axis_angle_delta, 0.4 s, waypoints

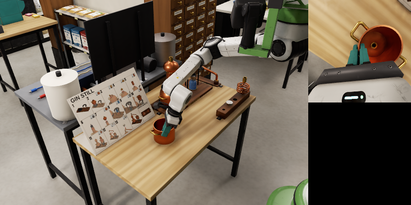R 754 219 75, 30 20 -93, 55 -84 0, 9. Base. Camera 278 1081 921, 43 -71 -56, -87 -50 -4

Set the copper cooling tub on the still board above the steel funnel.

position: -0.1 -0.3 0.8; rotation: -0.80 0.59 -0.12 0.3; gripper: 0.0
base: 0.1 0.0 0.0
